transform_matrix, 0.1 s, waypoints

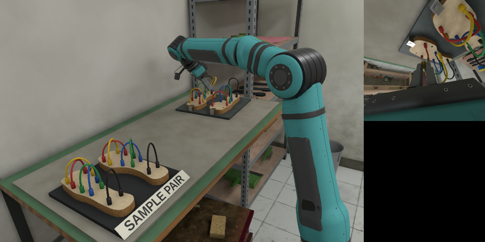R 660 -353 141, -34 -44 -83, 79 -61 0, 10. Camera 47 670 490, 56 -73 -39, -81 -58 -6
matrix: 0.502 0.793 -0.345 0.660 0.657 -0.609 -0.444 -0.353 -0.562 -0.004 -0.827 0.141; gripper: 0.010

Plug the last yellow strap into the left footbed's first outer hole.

matrix: 0.427 0.816 -0.389 0.633 0.600 -0.578 -0.554 -0.384 -0.677 0.003 -0.736 0.151; gripper: 0.000
